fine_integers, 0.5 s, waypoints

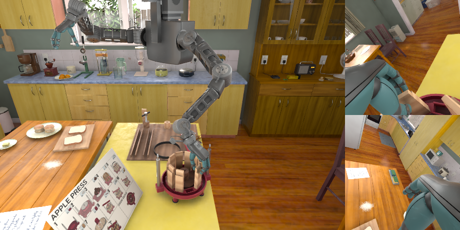R 602 -198 1525, 0 0 -100, 100 0 0, 96, tips 15 -12 123, 21 106 124, 4 106 125, -13 107 122. L 450 614 1021, 0 2 -100, 16 -99 -2, 24, tips 15 -28 124, 24 -66 125, 7 -66 125, -10 -41 65. Base. Camera 1124 1054 1692, -67 -60 -44, -67 74 0
60179,-19822,152508,-22205,-22219,-2,9600,1494,-1202,12307,2111,10564,12424,395,10632,12533,-1254,10667,12163,45034,61450,102098,-31163,-2494,-54,2352,1481,-2763,12431,2376,-6627,12543,662,-6601,12542,-985,-4058,6461,0,0,0

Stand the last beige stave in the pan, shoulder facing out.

60180,-19821,152501,-22204,-22218,-1,9600,1492,-1200,12307,2112,10562,12425,393,10631,12533,-1256,10666,12164,42587,55596,107566,-31122,2696,29,3151,1477,-2362,12431,2407,-7024,12543,662,-7001,12541,-984,-4048,6572,-3,-5,3
